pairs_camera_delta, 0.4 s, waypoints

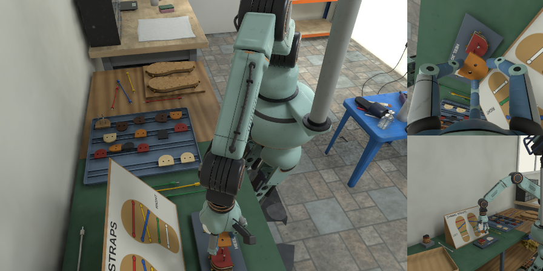R 39 255 709, 1 73 68, -98 13 -13, 44, tips 0 -31 145, 27 16 146, -24 14 146. Base. Camera 797, 0 -73 -69

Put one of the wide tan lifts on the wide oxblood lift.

position x=+6 y=+24 z=-1 rotation rx=-0.5 ry=-2.5 rz=-2.4 grip=-15 thumb thumb_x=+0 thumb_y=+18 thumb_z=-7 index index_x=-23 index_y=-14 index_z=-10 middle middle_x=+22 middle_y=-13 middle_z=-11 | base forward=+0 left=+0 turn_left=+0.0
